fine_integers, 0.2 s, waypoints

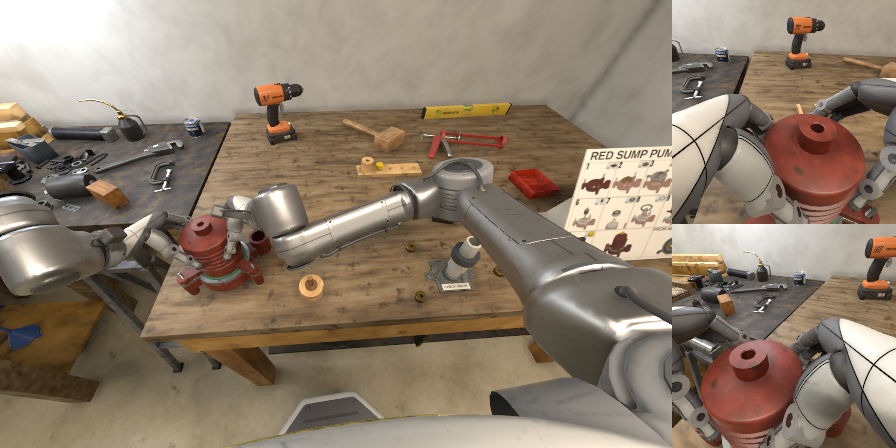R 515 199 134, -10 60 -79, 98 18 1, 86, tips 10 -5 133, 23 100 136, 5 93 135, -11 90 131. L 502 254 132, 11 -60 -79, -99 -17 0, 88, tips 10 4 134, 22 -104 137, 4 -96 135, -11 -100 131. Base. Camera 133 -8 579, 65 -9 -76, -14 -99 0
51456,19942,13392,-16536,-19857,-5712,8586,952,-528,13313,2267,10040,13571,526,9316,13483,-1149,9013,13100,50234,25446,13233,20132,-17049,6891,8792,965,376,13441,2205,-10442,13702,427,-9631,13471,-1140,-9971,13107,0,0,0

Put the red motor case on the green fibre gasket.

51403,20194,13390,-16537,-19803,-5822,8366,988,-385,13355,2313,9954,13602,572,9288,13499,-1149,9162,13100,50224,25412,13232,20133,-17003,6998,8664,981,268,13556,2246,-10367,13743,479,-9632,13500,-1139,-10120,13107,9,17,2
